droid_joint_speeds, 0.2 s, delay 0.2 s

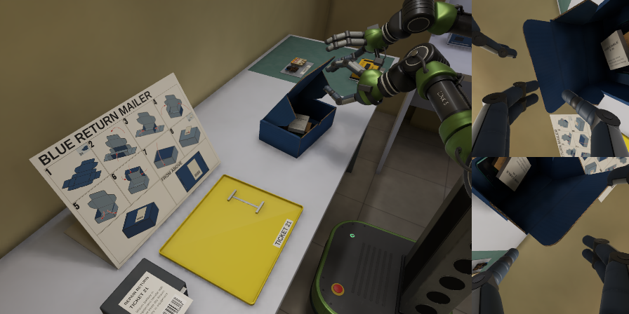R joints -24 -37 139 -30 -76 -16, 398 -163 264, 88 22 -43, 16 71 69, 100, tips 0 -59 145, 12 57 147, -12 58 147. L joints -66 -25 123 -38 -79 39, 371 -24 247, 93 -32 -18, -7 34 -94, 35, tips 0 27 145, 12 -26 146, -12 -26 146. Torso joints 707. Base. Camera 248 815 667, 33 -67 -66, -89 -45 1

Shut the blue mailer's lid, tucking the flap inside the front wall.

[0.31, 1.00, -0.76, 0.51, -0.95, -1.43, 0.21, 0.000, 0.000, 0.000, 0.000, 0.000, 0.000, 0.000, 0.000, 0.000, 0.08, 0.16, 0.03, 0.25, -0.25, 0.08, 0.72, 0.000, 0.000, 0.000, 0.000, 0.000, 0.000, 0.000, 0.000, 0.000, 0.000, 0.000, 0.000, 0.00]
